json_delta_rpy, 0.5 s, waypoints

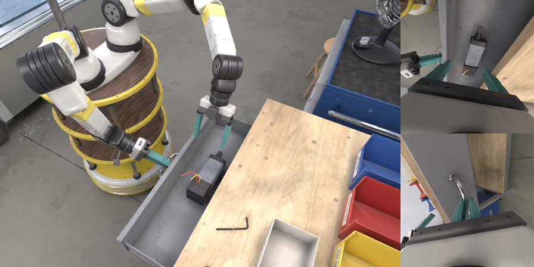R 569 -269 795, 87 19 -45, -46 1 -89, 11. L 697 -173 926, 0 -40 -92, 100 0 0, 92. Camera 939 -680 1676, -30 54 -79, 88 48 0

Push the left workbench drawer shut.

{"right": {"position": {"x": 130.2, "y": -0.6, "z": 0.2}, "rotation": {"roll": -0.7, "pitch": -0.2, "yaw": 0.1}, "grip": 0.00}, "left": {"position": {"x": -37.8, "y": 62.4, "z": 62.4}, "rotation": {"roll": 0.1, "pitch": 0.3, "yaw": -0.1}}}
